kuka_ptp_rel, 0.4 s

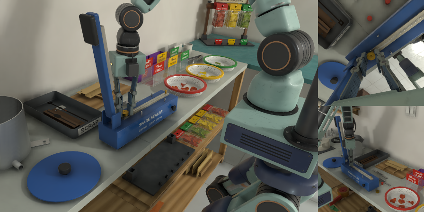R joints 14 34 45 119 -33 40 -100, 412 182 884, 0 5 -100, -46 -89 -5, 23. Torso joints 344. Base. Camera -65 735 1307, 47 -74 -49, -82 -57 7

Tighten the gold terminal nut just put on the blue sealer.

PTP_REL {A1 -8.93, A2 -3.87, A3 -11.40, A4 0.14, A5 10.47, A6 -2.91, A7 37.98}
GRIP(16.7)
